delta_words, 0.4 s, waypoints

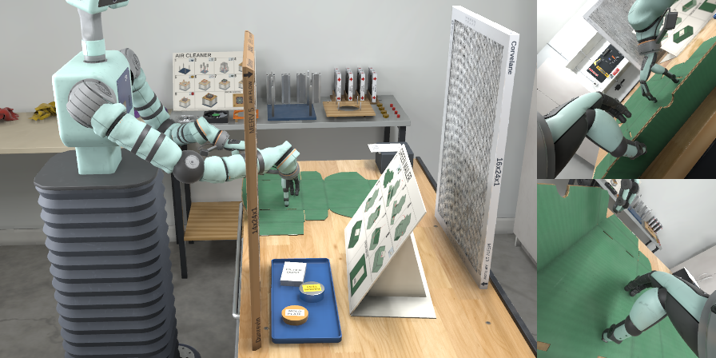R 51 856 1884, 1 100 1, 30 -1 95, 70, tips 12 -2 105, 18 80 105, 3 80 105. L -68 797 2002, 45 89 -7, -88 46 15, 45, tips 12 -8 105, 18 -65 105, 3 -65 105. Base. Camera 1821, -1 39 92, 100 2 0

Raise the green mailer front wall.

R left 1 down 11 near 2 tipleft 1 close 1t502501500i500500500m500502501 L right 51 down 6 near 1 tipaway 2 tipleft 13 close 19t501488499i500500500m500501500 B500500500
